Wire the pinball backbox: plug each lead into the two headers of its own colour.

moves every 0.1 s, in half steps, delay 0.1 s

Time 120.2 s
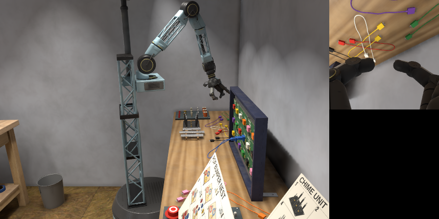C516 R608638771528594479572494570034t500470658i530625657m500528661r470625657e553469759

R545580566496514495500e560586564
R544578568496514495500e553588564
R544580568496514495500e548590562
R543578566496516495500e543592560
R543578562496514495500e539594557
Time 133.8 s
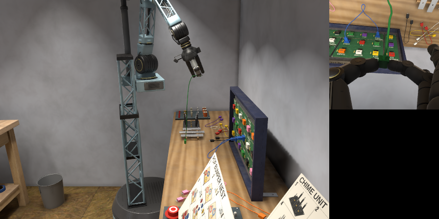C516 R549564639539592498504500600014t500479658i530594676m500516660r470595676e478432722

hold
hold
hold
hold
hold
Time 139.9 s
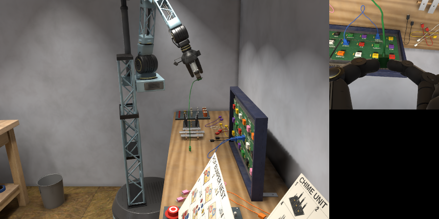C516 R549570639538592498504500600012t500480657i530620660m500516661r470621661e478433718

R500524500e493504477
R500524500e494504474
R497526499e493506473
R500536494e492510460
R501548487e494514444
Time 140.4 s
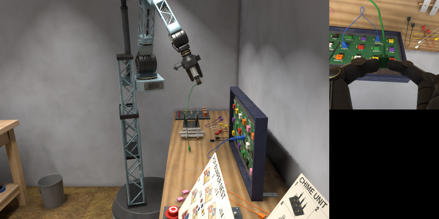C516 R549577638538592498504500600012t500480657i530620660m500516661r470621661e476434711

R501556482e495518432
R503560477e495524426
R508574462498498501500e499536405
R513588443e506550385
R516596430e511560378
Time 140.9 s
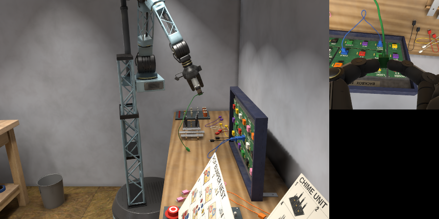C516 R550594630538592498503501600012t500480657i530620660m500516661r470621661e476442688

R516596430497500499500e514566383
R515594433e512570389
R515594433496500500500e504578390
R516596430e494586392
R515596428498500501500e491592397
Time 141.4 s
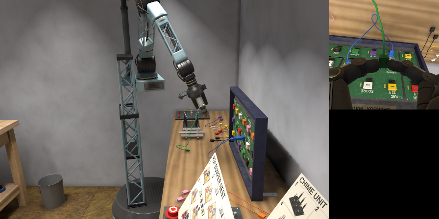C516 R554619612538592497503502600012t500480657i530620660m500516661r470621661e477461659

R516594430e492594404
R516594430496500500500e493596412
R516594430e500596422
R516594430496498500500e513596434
R516594430e518596440
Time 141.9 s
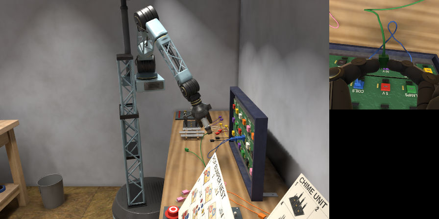C516 R558643594538592497501503600012t500480657i530620660m500516661r470621661e477486637

R519594431e515600444
R525588435
R535576444
R559550460496500500500
R576526474
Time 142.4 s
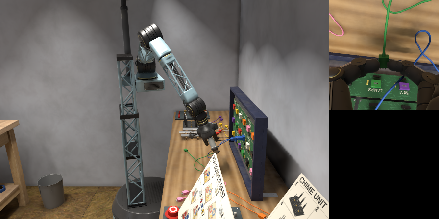C516 R567664579538592496501504600012t500480657i530620660m500516661r470621661e484509626

R579508486
R565502494
R542498497
R522498500
hold
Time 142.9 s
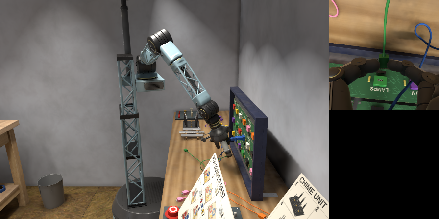C516 R581665577538592495501505600012t500480657i530620660m500516661r470621661e495513627

hold
hold
Rt500505498i500505496m500490495r500504496
Rt500508497i500501499m500486492r500502498
Rt500514494i500494505m500477486r500498502
Rt500512494m500481488r500493505
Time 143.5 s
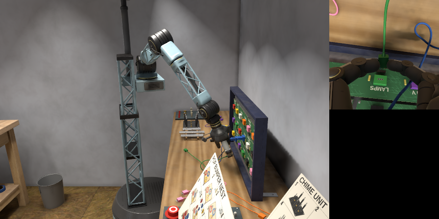C516 R581665577538592495501505600012t500480658i530621660m500515661r470620662e495513627

Ri500492506m500480488r500492506
Rt500513493i500492506r500492506
Ri500492505r500492505
Ri500508494r500508493
Ri500515488r500514488
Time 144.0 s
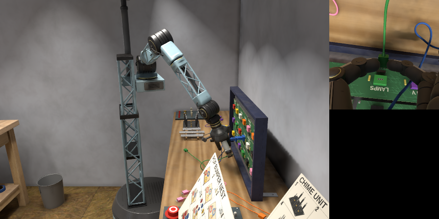C516 R581665577538592495501505600012t500480659i530611667m500515661r470610669e495513627

Rr500517487
hold
hold
hold
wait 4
R506500500501502508500
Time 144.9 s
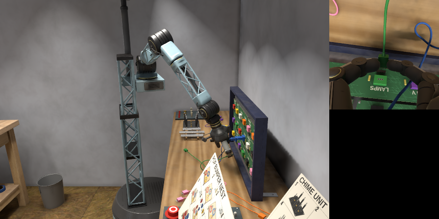C516 R581665577538592495501505600012t500480659i530626656m500515661r470626655e495513627

R515498500503504516500
R529496501502506525500
R532496499501510532500e616496549
R530494498501510532500
R522496500500508526500
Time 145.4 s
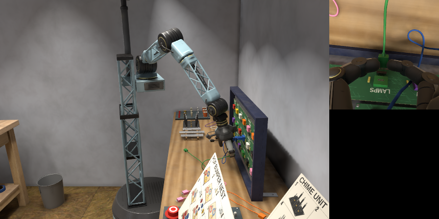C516 R585665577521598495505504600012t500480659i530626656m500515661r470626655e516512636

R511496500
hold
hold
hold
hold
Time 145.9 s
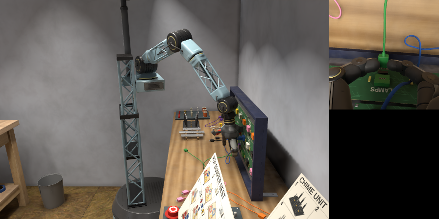C516 R587664577512599495507504600012t500480659i530626656m500515661r470626655e522513638

hold
hold
hold
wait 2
R492500501
R479500502
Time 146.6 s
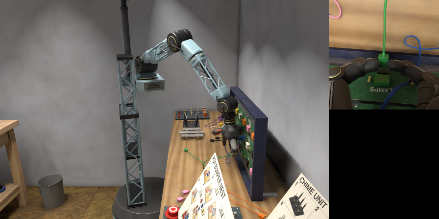C516 R587664577512599495507504600012t500480659i530626656m500515661r470626655e522513638

R458500503500504500500
R439498504500512500500
R434500504503528501500
R441504505503542501500
R452506505503554501500
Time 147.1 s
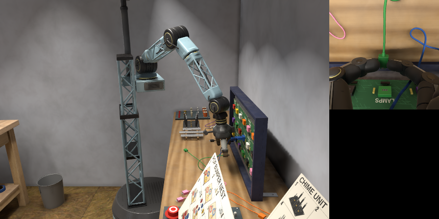C516 R573665578511599494525503597012t500480659i530626656m500515661r470626655e517507638

R457506505500560500500
R457506505500564500500
R460506504501564502500
R462506503501564502500
R461506506500564500500
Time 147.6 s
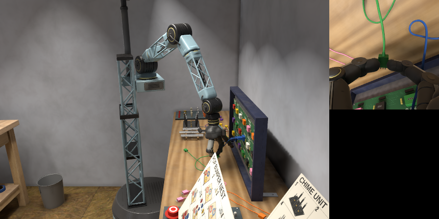C516 R563667579506599489572503569012t500480659i530626656m500515661r470626655e524503644

R458506504500564500500
R458506504500564500500
R460508504500564500500e535502522
R460506504500564500500e533502521
R458506504500562500500e532506519
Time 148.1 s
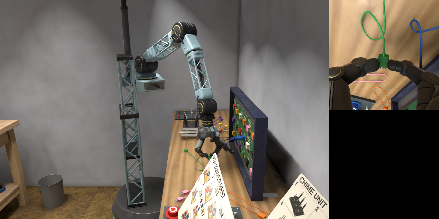C516 R552668579501599487598502518012t500480659i530626656m500515661r470626655e531503649

R458506504500564500500e529508518
R458508504500564500500e529510516
R460508504500564500500e528512514
R458506504500564500500e525512513
R460506504500564500500e524516511
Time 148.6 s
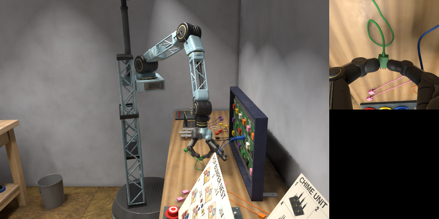C516 R542670581494599488593501462012t500480659i530626656m500515661r470627654e537505653

R458508504500564500500e522516510
R455508502500566500500e521518509
R445510499502570499500e519524503
R439514495503574497500e511528495
R453514496504574494500
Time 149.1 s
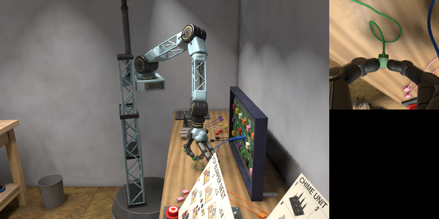C516 R532671581489599491560499420012t500480659i530628654m500515661r470628654e544509656

R473510503503570497500
R488512503504572498500
R496518495504576498500
R502522488505582496500
R503520486506586493500
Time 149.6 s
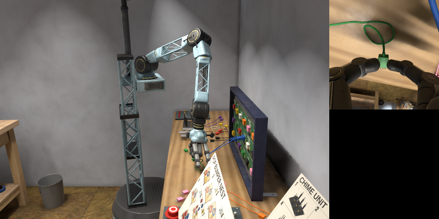C516 R537673584485599492515494401012t500480659i530629652m500515661r470627655e555517664

R501520482510590492500
R500522480511594491500
R513524486512592488500
R543514499505578491500e511548495
R552508511503570497500
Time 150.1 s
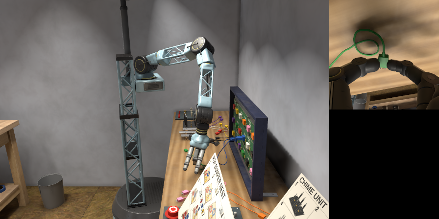C516 R540677580487599503450496413012t500480659i530626656m500515661r470627655e559530663

R551510507502566499500
R543512499500566500500
R539512499498566501500
R534510499498566501500
R529512496499564498500
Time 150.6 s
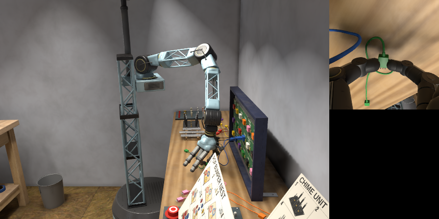C516 R553680582490599510411495455012t500480659i530626656m500515661r470627655e563539666

R518512497499564498500e503530497
R511512500500564500500e501524497
R505512502501564502500e499518498
R502510499500564500500e498514496
R497512499500564500500e498514496
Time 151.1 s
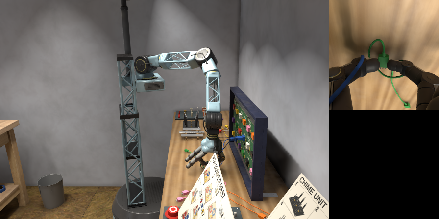C516 R556683581497599513401495511012t500480659i530626656m500515661r470627655e564545665

R498512501501564502500
R500512500501564502500
R500512500501564502500
R497512499501560502500
R497510497501552502500
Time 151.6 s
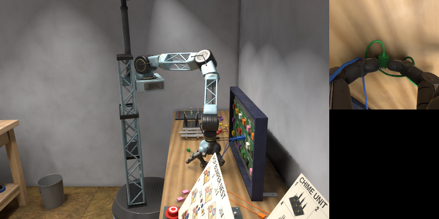C516 R557686582503599514421494561012t500480659i530626656m500515661r470627655e563547665

R494510496500538500500
R489510494501524502500
R485508491503514501500
Re493516490
hold
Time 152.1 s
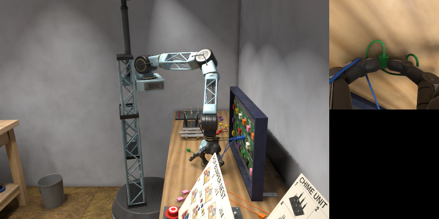C516 R558685582505599511432495573012t500481658i530626656m500516661r470627655e565547666

hold
Rt500501500i500499501m500501499r500498502
Rt500497500m500505498
R486510493t500493500m500509498
Rt500488501m500511498
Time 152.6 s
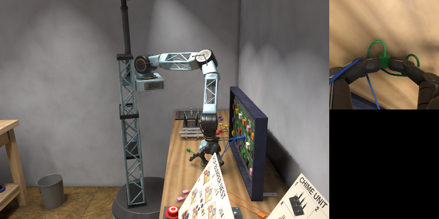C516 R557686582505599511432495573016t500481657i530625657m500520660r470625657e565547667

Rt500487501m500508499
R487510490t500489501m500503500
Rt500491502m500499501
Rt500492502
Rt500493503
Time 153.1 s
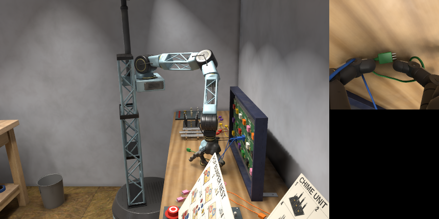C516 R558686583505599511432495573031t500471656i530625657m500526660r470625657e565547666

Rt500494503
Rt500495503
Rt500496503
Rt500497503
Rt500497503
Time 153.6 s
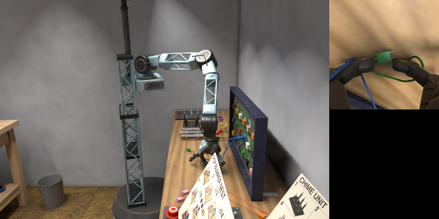C516 R558686583505599511432495573031t500471657i530625657m500525660r470625657e565547666

Rt500497503
Rt500497503
Rt500497503
hold
hold
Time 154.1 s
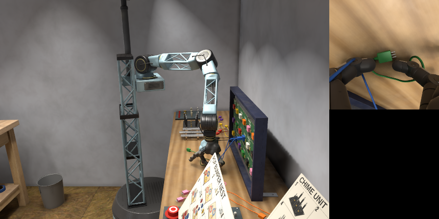C516 R558686583505599511432495573030t500472658i530625657m500525660r470625657e565547666

R485506491503504501500t500497502
R489502494500500500500
R493492499
R497482503
R502472510
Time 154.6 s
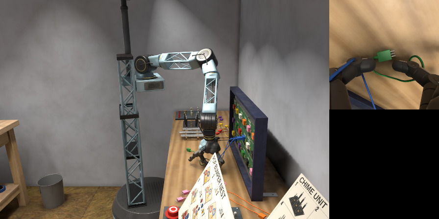C516 R557684583505599510431496572030t500472659i530625657m500525660r470625657e565545668

R507468517
R507466527
R507468536503500501500t500500499
R499470544t500502498
R496470547e514462533
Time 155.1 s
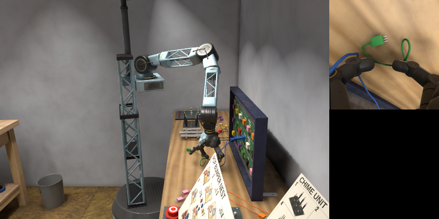C516 R558676590505599511432495573032t500470659i530625657m500525660r470625657e568536673

R492472549t500502499e516464537
R488474549e512464534
R481478547e510470528
R473484544
R468488544
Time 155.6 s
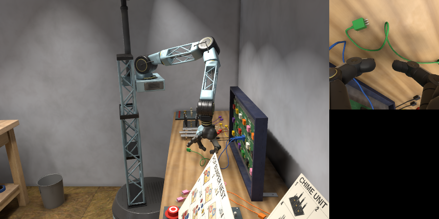C516 R555670602505599511432495573030t500472658i530625657m500525660r470625657e571527681

R466490543
R466492538
R471492534
R480494524
R487498514
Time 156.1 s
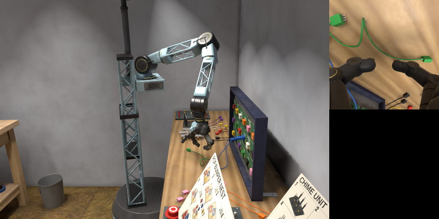C516 R547668611505599511432495573030t500472658i530625657m500525660r470625657e571520684

hold
hold
R500498500
hold
hold
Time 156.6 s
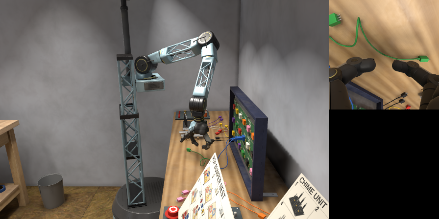C516 R546668612505599512432495573030t500472658i530625657m500525660r470625657e571520684

hold
hold
R498500505500496500500
R496502510501490497500
R494504522505476496500
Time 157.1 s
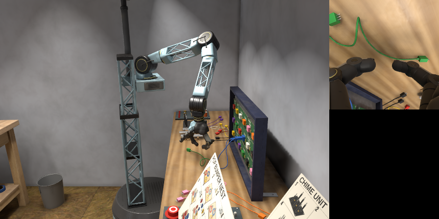C516 R546668613505599512429495571030t500472658i530625657m500525660r470625657e570520684

R491504530508462494500e494496492
R488504540512450493500e493496490
R486506545514446492500e493496490
R485506547515444494500
R483508548513444495500
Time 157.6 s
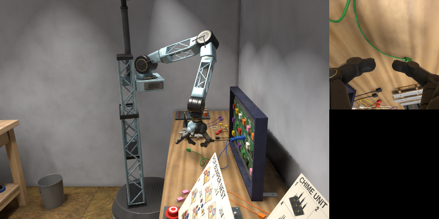C516 R543669623503597523407495535030t500472658i530625657m500525660r470625657e569518682

R486508549516444496500
R485506547516444497500
R486506545516442502500
R487510542514442503500e518520523
R487516536515444505500e520528522
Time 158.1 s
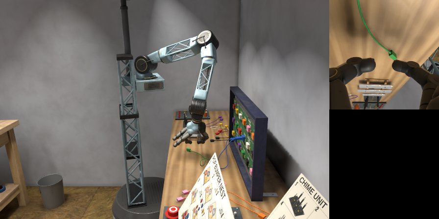C516 R539671635490593534401495484030t500472658i530625657m500525660r470625657e570519684

R487520525515444505500e522536521
R488526518516444506500e521538519
R489528515514444507500e523542523
R490528513512448508500
R489524511509454507500
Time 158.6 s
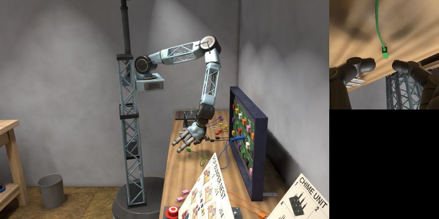C516 R536677640467588535421495439030t500472658i530625657m500525660r470625657e576529690

R492518508505468507500
R495510504502482504500
R498504501501492502500
hold
hold
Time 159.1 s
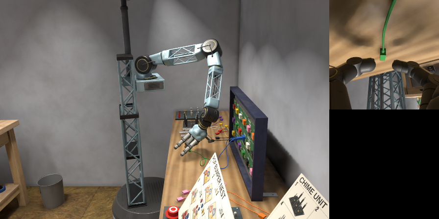C516 R534680641459586532432495426030t500472658i530625657m500525660r470625657e578533693

hold
R499502503502498506500
R497508503505496511500
R496514506510492519500
R495518509512490523500
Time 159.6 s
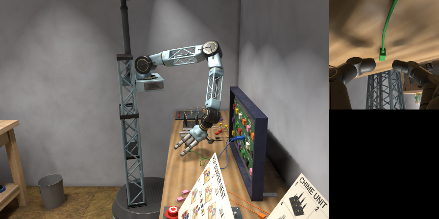C516 R534681641452581533435493425030t500472658i530625657m500525660r470625657e579538694

R495520509510490519500
R494520507506494515500
R493518505
R495518504
R499514503
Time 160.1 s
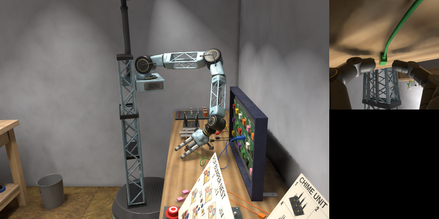C516 R532686643442574535439490421030t500472658i530625657m500525660r470625657e581549696

R499510503
R498506501
hold
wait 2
Rt500503500m500497500
Rt500505500m500495500
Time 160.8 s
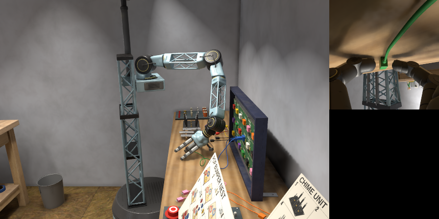C516 R532687643442574535439490421029t500472658i530625657m500525660r470625657e581550696

Rm500495500
Rt500504499m500495500
Rt500503499m500495500
Rt500503500m500495500
Rt500503500m500495500
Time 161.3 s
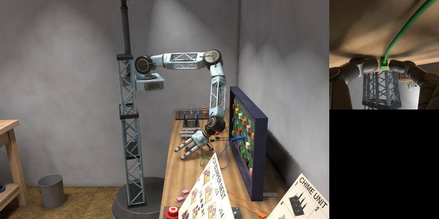C516 R532687643442574535439490421016t500478658i530625657m500517660r470625657e581550696

Rt500504500m500495500
Rt500504500m500495500
Rt500504500m500498500
Rt500501499i500499501m500498499
Rt500502498i500494506m500495497r500496504
Rt500501498i500493506r500492507
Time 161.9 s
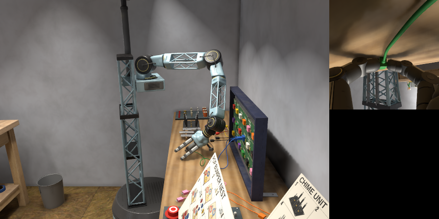C516 R532687643442574535439490421010t500481659i530624657m500514661r470625657e581550696

Rt500503498i500493506m500494497r500491507
Ri500492506r500492507
Ri500492506r500494505
Rr500492505
R501500502t500506497i500492506m500491496r500496502
